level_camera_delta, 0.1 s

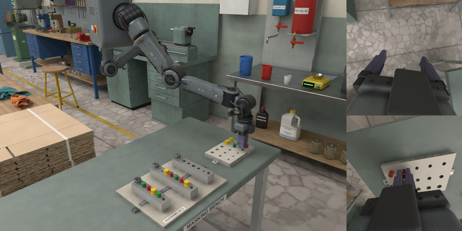R 312 662 1187, 0 100 0, -71 0 -71, 11. L -45 441 2000, 51 82 25, 44 0 -90, 94. Base. Camera 1526, -1 39 92, 100 2 0

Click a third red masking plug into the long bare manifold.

R481473488500500500489 L500500500 B500500500
